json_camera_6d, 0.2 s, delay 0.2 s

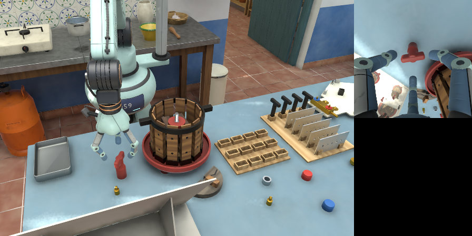R -178 96 843, 0 81 59, 79 -36 49, 69, tips 0 -43 146, 37 21 146, -37 21 146. Base. Camera 687, 1 -81 -59
{"arm": {"position": [-0.178, 0.096, 0.843], "rotation": [-0.608, -0.469, 0.641, 0.794, -0.356, 0.493], "gripper": 0.069, "thumb": [0.000, -0.043, 0.146], "index": [0.037, 0.021, 0.146], "middle": [-0.037, 0.021, 0.146]}, "base": [0.000, 0.000, 0.000]}

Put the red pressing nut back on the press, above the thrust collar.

{"arm": {"position": [-0.178, 0.104, 0.849], "rotation": [-0.628, -0.460, 0.627, 0.778, -0.368, 0.510], "gripper": 0.070, "thumb": [0.000, -0.043, 0.146], "index": [0.037, 0.021, 0.146], "middle": [-0.037, 0.021, 0.147]}, "base": [0.000, 0.000, 0.000]}
